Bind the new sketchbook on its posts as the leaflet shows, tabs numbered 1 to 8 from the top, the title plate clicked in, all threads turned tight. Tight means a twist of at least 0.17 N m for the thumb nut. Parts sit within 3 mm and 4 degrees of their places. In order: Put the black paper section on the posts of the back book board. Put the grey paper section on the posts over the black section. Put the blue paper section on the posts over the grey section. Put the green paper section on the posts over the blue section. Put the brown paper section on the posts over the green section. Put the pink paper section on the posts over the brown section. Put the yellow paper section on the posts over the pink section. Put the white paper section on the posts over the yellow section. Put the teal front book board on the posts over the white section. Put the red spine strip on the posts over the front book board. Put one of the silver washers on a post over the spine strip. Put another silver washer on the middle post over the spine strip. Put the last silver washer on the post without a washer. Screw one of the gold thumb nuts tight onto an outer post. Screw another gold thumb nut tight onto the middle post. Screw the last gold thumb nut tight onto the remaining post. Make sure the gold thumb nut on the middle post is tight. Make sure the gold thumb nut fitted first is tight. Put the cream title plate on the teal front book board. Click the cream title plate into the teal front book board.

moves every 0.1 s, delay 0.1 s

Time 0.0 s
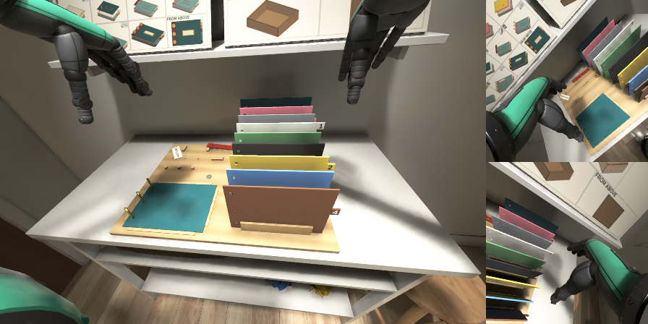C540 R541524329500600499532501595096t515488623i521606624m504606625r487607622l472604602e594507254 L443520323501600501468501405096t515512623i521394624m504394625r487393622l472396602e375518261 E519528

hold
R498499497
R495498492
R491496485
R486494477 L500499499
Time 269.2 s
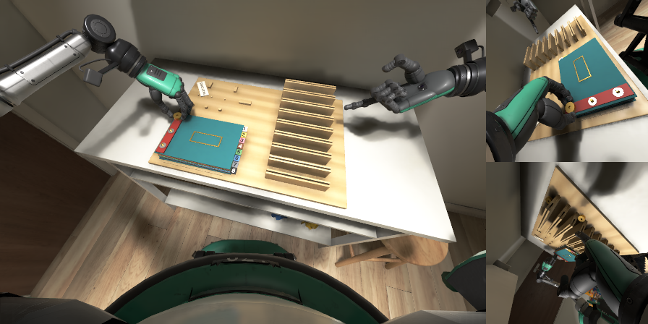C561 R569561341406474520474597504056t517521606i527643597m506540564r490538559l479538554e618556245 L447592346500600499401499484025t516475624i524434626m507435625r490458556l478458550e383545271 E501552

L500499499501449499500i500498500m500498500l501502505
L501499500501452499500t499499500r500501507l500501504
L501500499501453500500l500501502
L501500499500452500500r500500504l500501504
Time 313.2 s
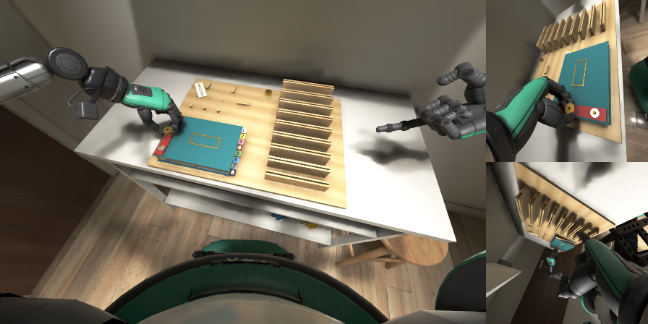C561 R575550317410473533469595493056t517521606i526643597m506540564r490538559l479538554e615566222 L444592332499600500402499480016t514473625i524442625m507442625r490457556l478458550e375538260 E501552

L499501498500554499500
L498501499500553500500e526509539
L498500499499550501500
L498500499499542501500
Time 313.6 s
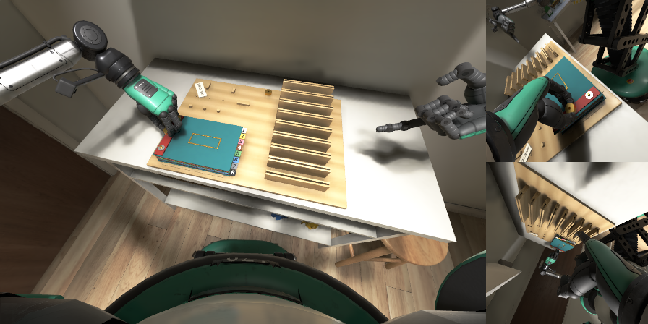C561 R575550317410473533469595494056t517521606i526643597m506540564r490538559l479538554e615566222 L444592331501600500415501553016t515473625i524442626m507442626r490457556l478458550e385543275 E501552

L498500500500531501500
L498500500500517501500
hold
hold
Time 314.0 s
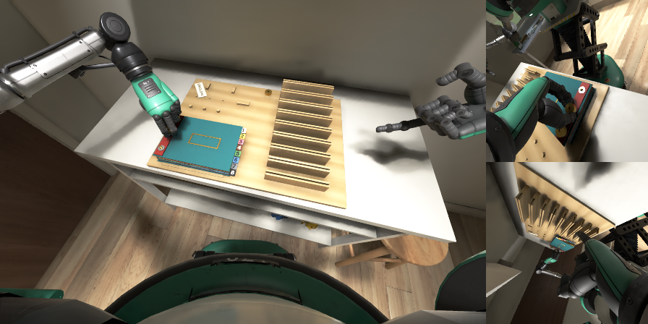C561 R575550317410473533469595493056t517521606i526643597m506540564r490538559l479538554e614566222 L444592331500600500434501576016t515473625i524442626m507442626r490457556l478458550e390544281 E501552

L499500500500498501500t501486496i498508497m499506497
L499501500500494500500t500494499i499504499m500503499
L499501500501485500500t500501500i500499500m501500500
L499500500501476500500m500499500
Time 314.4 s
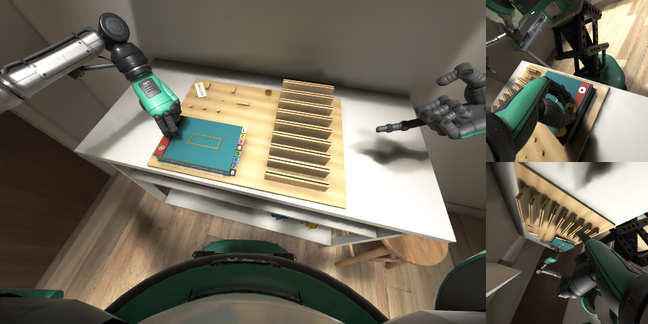C561 R575550317410473533469595493056t517521606i526643597m506540564r490538559l479538554e614566222 L444592331500600500427500569018t514474625i524441626m507441626r490457556l478458550e389544279 E501552

L499501500500464501500t501501500i500498500m500499500e479494476
L499501500500454500500t501502500i500498500m500499500
L500500500500449500500t501504500i500496500m500497499
L500499500501448500500i500492500m500492499r500502504l500502504
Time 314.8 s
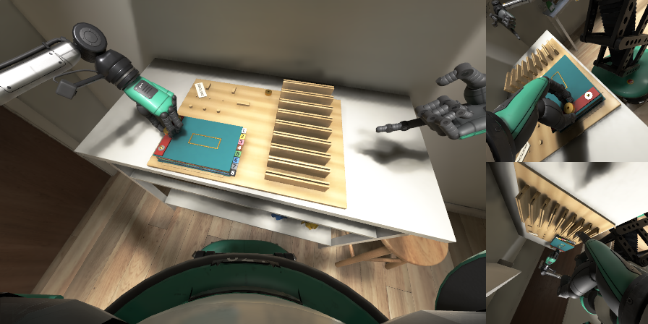C561 R575550317410473533469595493056t517521606i526643597m506540564r490538559l479538554e615566222 L443593331499600500401499516024t515477625i524438626m507436626r490457556l478458550e379541267 E501552

L500499500501448500500t500500499m499492498l500501503
L500499500501449499500t500497499m499495499r500502507l501502505
L501499500501452499500m499500500r500500504l501501503
L501499500501454500500m500502501r500500504
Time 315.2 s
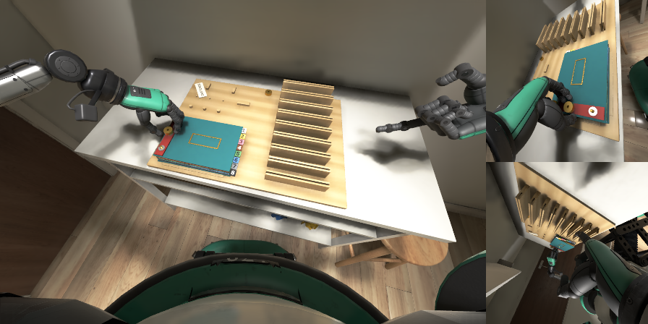C561 R575550317410473533469595494056t517521606i526643597m506540564r490538559l479538554e615566222 L443592331499600499416499446030t515476624i524431626m506430625r490459562l479461556e373536254 E501552

L501499500501455500500r500500502l500500502
L501499500501456500500r500500502
L501499500501455499500r500500502l500500502
L500498501501452500500e506507516
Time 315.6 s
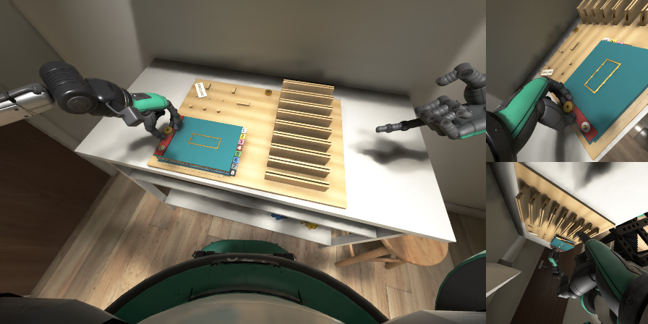C561 R575550317410473533469595493056t517521606i526643597m506540564r490538559l479538554e615566222 L443592331499600499457499410029t515475624i524431626m506432626r490459565l478461558e372535251 E501552

L500498502500449500500r500501501l501500501
L500498502501449500500l501500501
L500500501500453501500
L500500500500460501500
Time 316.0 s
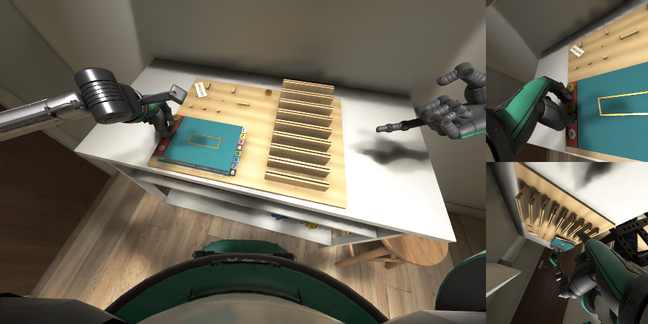C561 R575550317410473533469595493056t517521606i526643597m506540564r490538559l479538554e615566222 L443592332501600500535500406029t515475624i524431626m506432626r490460566l479461559e378542263 E501552

L500499500500472501500e517510525
L500499500500486501500
hold
hold
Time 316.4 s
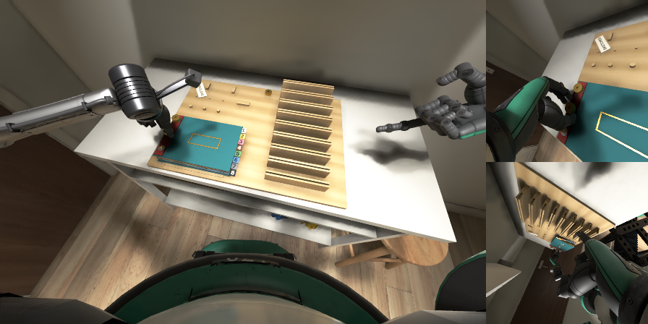C561 R575550317410473533469595493056t517521606i526643597m506540564r490538559l479538554e615566222 L443592332500600501558501418029t515475624i524431626m506432626r490460566l479461559e382545270 E501552

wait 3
L500500499
L499501499
L499501499
hold
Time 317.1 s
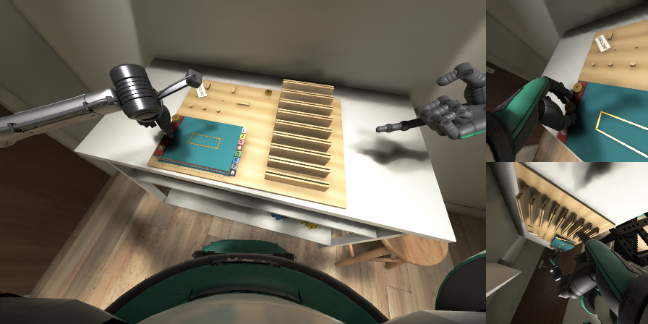C561 R575550317410473533469595493056t517521606i526643597m506540564r490538559l479538554e615566222 L443592332500600500558500418029t515475624i524431626m506432626r490460566l479461559e382545270 E501552

hold
Lt500496501i500506500m500506500
hold
Lt500495500i499507500m500506500
Lt500494500i499507500m500506500
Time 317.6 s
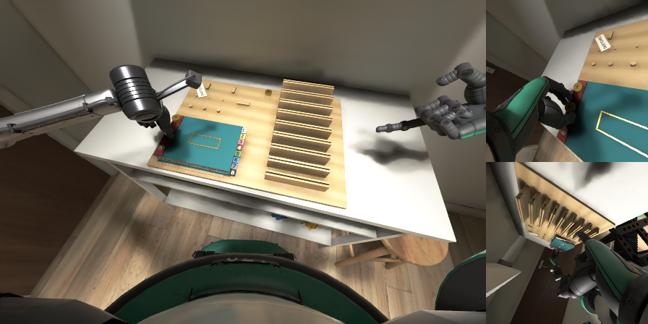C561 R575550317410473533469595493056t517521606i526643597m506540564r490538559l479538554e615566222 L443592331500600500558500418021t515472625i524436626m506437626r490460566l479461559e382545270 E501552

Lt500498499i500502499m500501499
Lt500493498i499504498m500503498r500500499
Lt501488496i499506497m500504497r500500497l500500498
Lt501485496i499508498m500506498
L500499500500506500500t501486496m500506498r500500497l501500497
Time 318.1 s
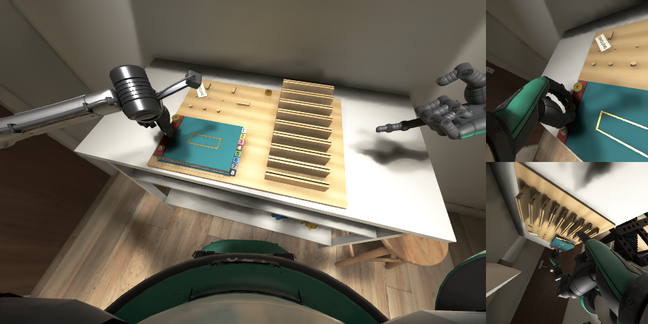C561 R575550317410473533469595493056t517521606i526643597m506540564r490538559l479538554e615566222 L443592331500600500558500418017t515470624i524438625m506438625r490460564l479461558e382545270 E501552

L500499500500516500500r500500497
L500500500500529500500r500500497l501500498
L500500499499542499500r500500497l500500498
L500500499499549499500
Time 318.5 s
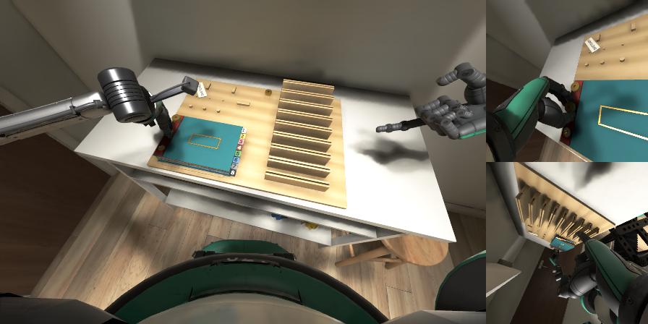C561 R575550317410473533469595493056t517521606i526643597m506540564r490538559l479538554e615566222 L443592332500600500530500405016t515470624i525438626m506439625r490460561l479461555e376541261 E501552

L501500499500551499500r500499497l500500498
L501500499500550499500
L501500499500547499500l500499498
L500500499500545499500r499499498
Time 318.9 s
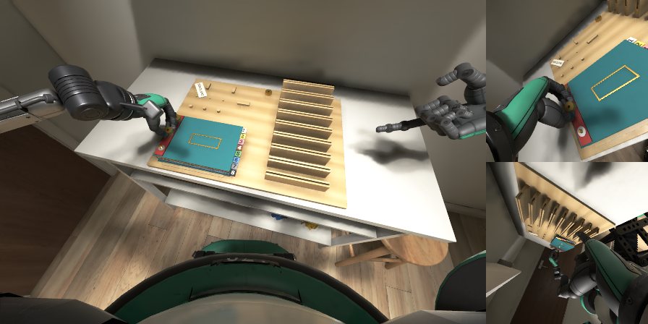C561 R575550317410473533469595493056t517521606i526643597m506540564r490538559l479538554e615566222 L443592332500600500460499409016t515469624i525438626m506438625r491460558l479460553e372535251 E501552

L500500499500545499500
L500501499500546499500
L500500499500548500500t502488496r500498499l500499499e508507522
L500500499499550500500
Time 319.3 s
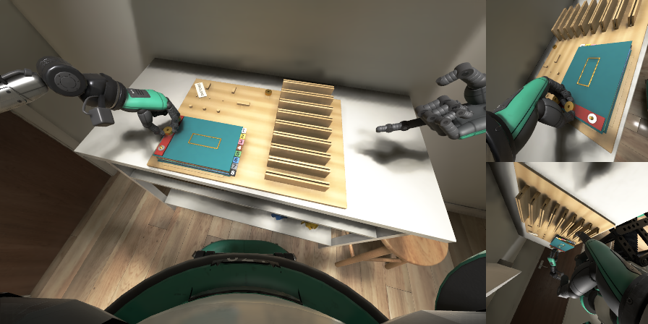C561 R575550317410473533469595493056t517521606i526643597m506540564r490538559l479538554e615566222 L443592332500600500417500445016t515469624i525438626m506438625r490459557l479459552e372536253 E501552

L500500499499551500500
L500500499500552499500
L500500500500552500500
L499499500500551500500e528507538
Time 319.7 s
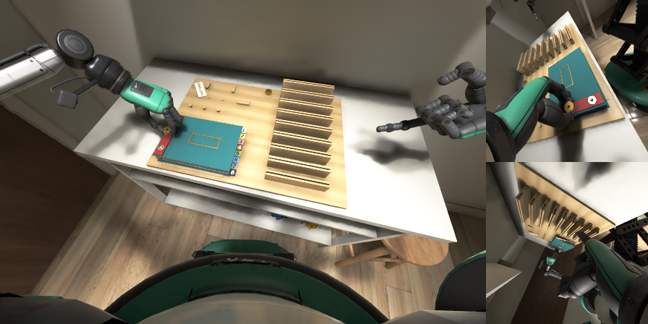C561 R575550316410473533469595493056t517521606i526643597m506540564r490538559l479538554e615566222 L443592331501600500403501524016t515469624i525438626m506438625r490457556l478459551e382542270 E501552

L499499500500544500500
L499499500500534501500
L499499500500520501500
hold
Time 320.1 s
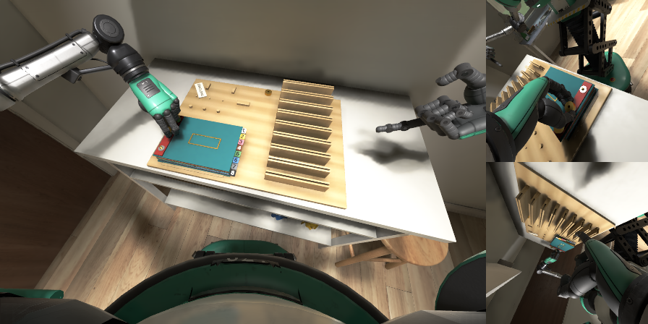C561 R575551317410473533469595493056t517521606i526643597m506540564r490538559l479538554e614566222 L443592332500600500432500573016t516469624i525438626m506439625r490457556l478459551e390544281 E501552

hold
L499499499500498501500t500490498i498506498m500505498
L499499499500495500500t500496499i499502499m500502499
L499500500500486500500t501500500i500499500m500499500
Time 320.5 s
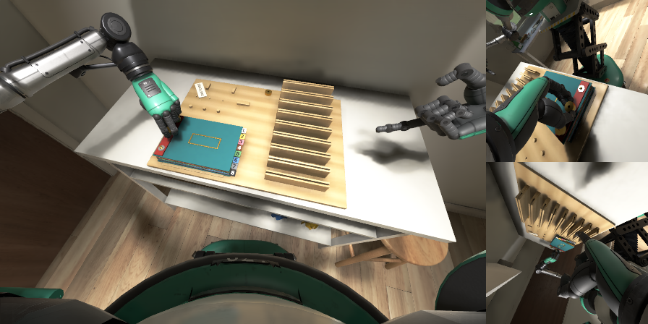C561 R575550317410473533469595493056t517521606i526643597m506540564r490538559l479538554e614566222 L443592332500600499433500574017t516470624i524438626m506439625r490457556l478459551e390544281 E501552

L499500500500476500500t501501500m500499500
L500500499501464500500t501502500i500499500m500499500e478494475
L500500499501454500500t500502500i500498500m500498500
L500500499500449500500t500504500i500495500m500495500r500500501l500500501
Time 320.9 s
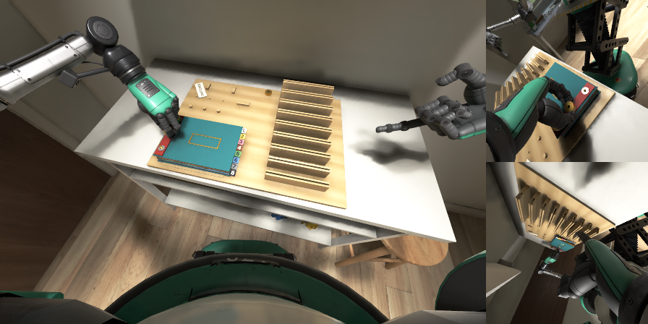C561 R575551317410473533469595493056t517521606i526643597m506540564r490538559l479538554e615566222 L443593332500600500409500542021t516472624i525436626m506436626r490457556l478459551e382542271 E501552

L500500499500449500500m500495500r500502504l500500503
L501499499501449500500t500501500i499497499m500497499r500501503l500501503
L501499499501449500500r500502506l501502505
L501499499501452499500t499500500l500501503
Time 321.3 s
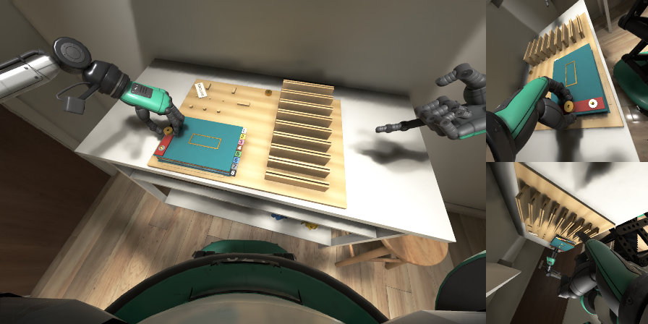C561 R575551317410473533469595493056t517521606i526643597m506540564r490538559l479538554e615566222 L443593332499600500405499470028t516475624i524432625m506431625r490459559l478459554e374537256 E501552

L501500499501455499500r500500504l500500503
L501500500501456500500r500500502l500500502
L501499500500456500500r500500502
L501499500500454500500r500500502
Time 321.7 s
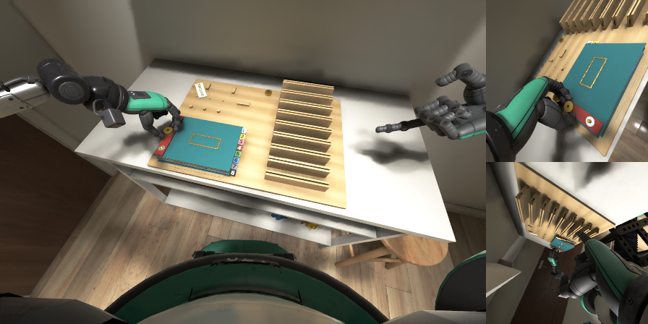C561 R575551317410473533469595494056t517521606i526643597m506540564r490538559l479538554e615566222 L443593332500600500443499418029t515475624i524431625m506431625r490460564l478460558e372535251 E501552

L500499501501451500500l501500501e505507515
L500499501501450500500r500500501
L500499501501449500500
L500500501500453501500l500501501
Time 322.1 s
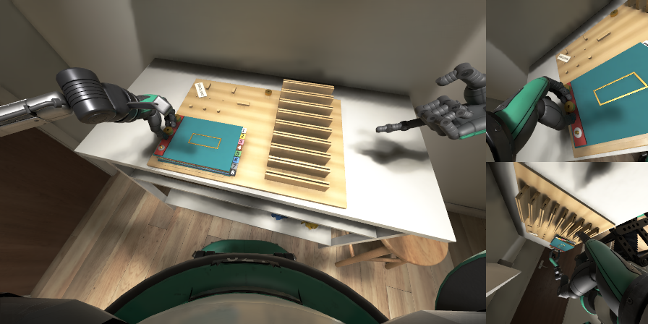C561 R575550317410473533469595493056t517521606i526643597m506540564r490538559l479538554e615566222 L443592331501600500509500400029t515475624i524431625m506431625r490460566l479460559e375540259 E501552

L500500501500460501500
L500500500500472501500e517510525
L500500499499486501500
hold
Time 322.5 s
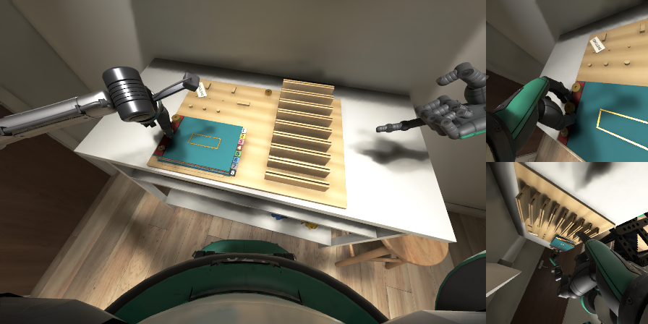C561 R575550317410473533469595493056t517521606i526643597m506540564r490538559l479538554e614566222 L443592332501600501556501417029t515475624i524431625m506431625r490460566l479461560e382544269 E501552

hold
hold
Lt500495500i500504500m500504500
hold
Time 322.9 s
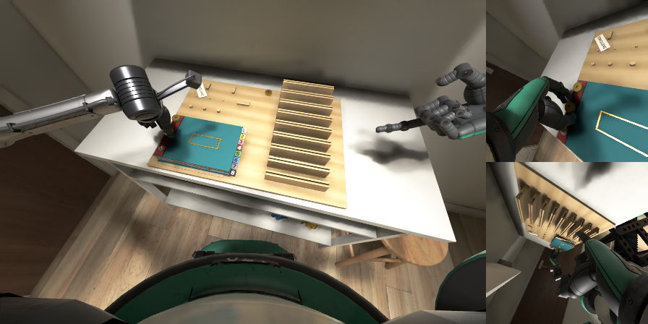C561 R575550317410473533469595493056t517521606i526643597m506540564r490538559l479538554e615566222 L443593332500600500557500418028t515475624i524431625m506431625r490460566l479461560e382545270 E501552

Lt500495500i500504500m500504500
Lt500499500i500504500m500504500
Lt500501500i500504500m500504500
Li500504500m500499500
Lt500497499i500499500m500501500
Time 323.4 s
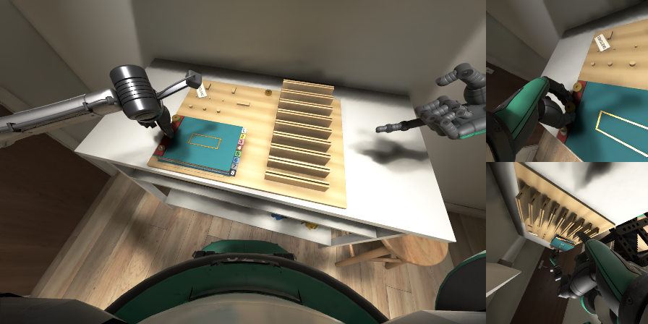C561 R575550317410473533469595493056t517521606i526643597m506540564r490538559l479538554e615566222 L443593332500600500557500418020t515471624i524437625m506436625r490460566l479461560e382545270 E501552

Lt501492498i499502499m500503499r500500499l500500499
Lt501490498i499503499m500505499r500500497l501500497
Lt501493498m500504498
L500500500500505500500t500492498i500504499m500504498r500500497l501499497
L500500500500515500500r500500497l501499497
L500500499500528500500r500500497
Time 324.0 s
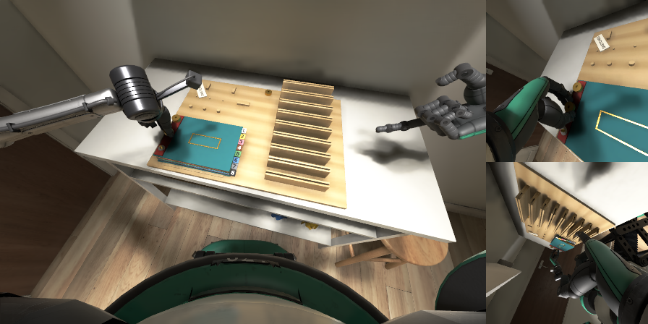C561 R575550317410473533469595493056t517521606i526643597m506540564r490538559l479538554e615566222 L443593331500600500552500415017t515470624i524438625m506437625r490460562l479461556e380544268 E501552

L500500499500541500500r500500497l500500498
L500500499500548499500t500491498m500505499r500500497l500500498
L500500498500551499500t500490497i499504498m500505498l500500498
L500500498500550499500t500489497i499505498m500506498r500499498l500499498
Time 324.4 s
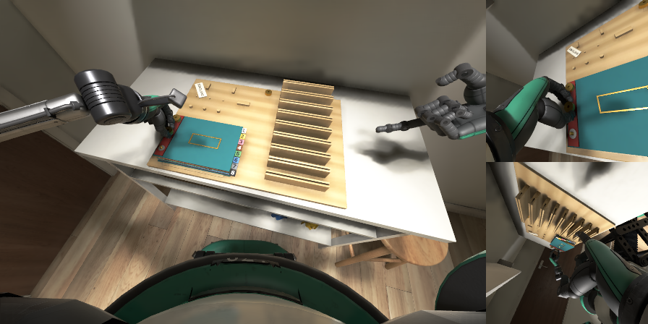C561 R575550317410473533469595494056t517521606i526643597m506540564r490538559l479538554e615566222 L443593331500600500496500400017t515469624i524438625m506436625r490460559l479460553e373537254 E501552

L500501499500547499500
L499500499500544499500r499499499
L499500499500543499500r499499499l500499499
L499500499500543499500
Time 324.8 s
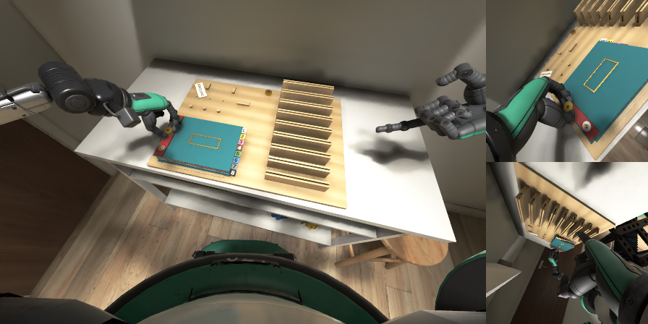C561 R575550317410473533469595493056t517521606i526643597m506540564r490538559l479538554e615566222 L443592331500600500435500424016t515468624i524438625m506436625r490459557l479459552e372535251 E501552

L499500499499545500500
L499501499499549500500m499507497r500499499e511509528
L499500499500551499500
L499500500500552499500
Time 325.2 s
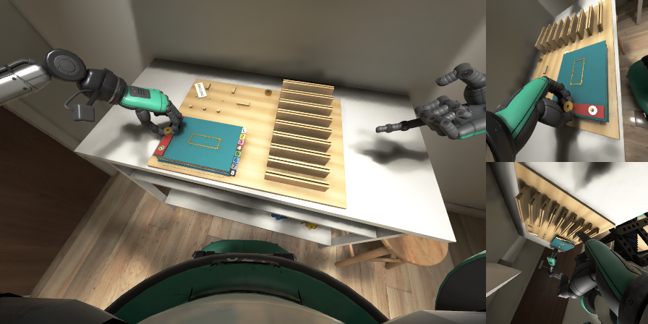C561 R575550317410473533469595493056t517521606i526643597m506540564r490538559l479538554e615566222 L442592331500600500402500482016t515468624i524438625m506436625r490458556l478458551e376538261 E501552

L499500500500552500500
L498500500500551500500t500494499i499503500m501505499r500499500
L498499500500546500500e526504534
L498499500499538501500
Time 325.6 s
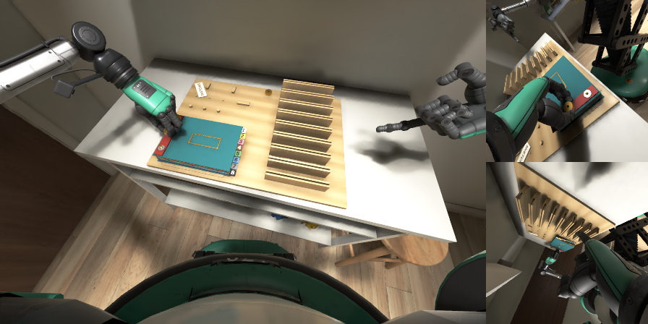C561 R575550317410473533469595493056t517521606i526643597m506540564r490538559l479538554e615566222 L442592331501600500415501553017t515469624i524438625m506436625r490457556l478458551e386542276 E501552

L499500500500524501500m500506498
L499500500500511501500
hold
Lt500492497i500504498m500506497
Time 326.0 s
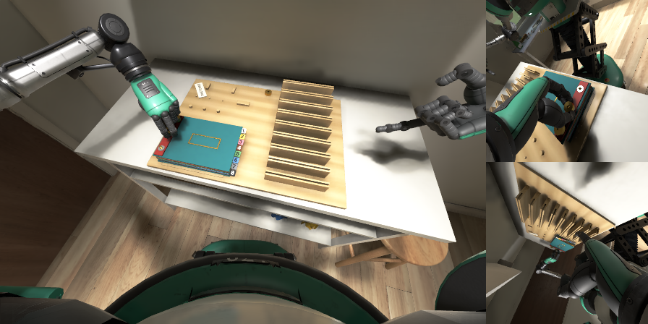C561 R575551317410473533469595493056t517521606i526643597m506540564r490538559l479538554e614566222 L442593331500600500434500575017t515469624i523438625m506436625r490457556l478458551e390543281 E501552

L499500500500499500500t500491497
L499500500500498500500t500496499i500502500m500503499
L498499500500496500500t500500501i500500501m500500501
L499499499500490500500t500501500i499499500m500499500
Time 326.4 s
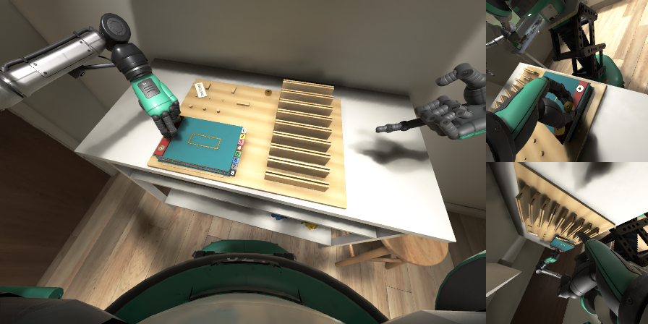C561 R575551317410473533469595493056t517521606i526643597m506540564r490538559l479538554e614566222 L442593332500600500434500575017t515469624i524438625m506435625r490457556l478458551e390543281 E501552

L499500499500481500500t500502500i499498500m500499500
L500500500500468500500t500503500i500497500m500498500
L500500500501457500500t500504500i500496500m500497500
L500500500501451500500m500497499e473489464
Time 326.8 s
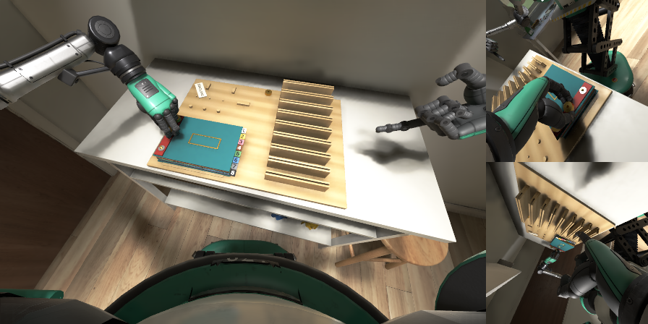C561 R575551317410473533469595493056t517521606i526643597m506540564r490538559l479538554e615566222 L442593332500600499412500548023t514472624i523435626m506432626r490457556l478458551e383542272 E501552

L501499499501449500500i500498500
L501499499500449500500m499500500r500501502l500501501
L501499499500449499500m500501500r500503504l500501503
L501499500501451499500r500503505l501503504
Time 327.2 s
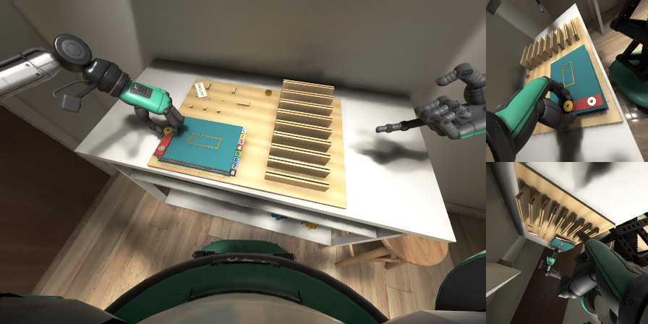C561 R575550317410473533469595494056t517521606i526643597m506540564r490538559l479538554e615566222 L442593332499600499403499477028t514474624i523432625m506430625r490458557l478459552e374537257 E501552

L501499500501453500500r500501506l501501505
L501499499501455500500
L501499500501456500500r500499503l500500503
L501499500501456500500r500500502
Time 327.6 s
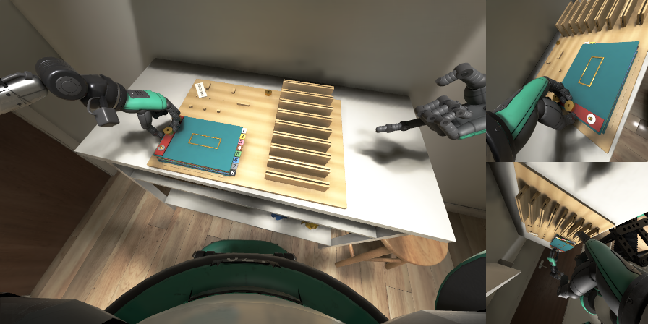C561 R575550317410473533469595493056t517521606i526643597m506540564r490538559l479538554e615566222 L442592331500600500438500421027t514474624i523432625m506431625r490460564l479461557e372534250 E501552

L501499501501453500500l500500502
L500500501501450500500r500500501
L500500501501449500500r500500501e514515532
L500499501500450500500
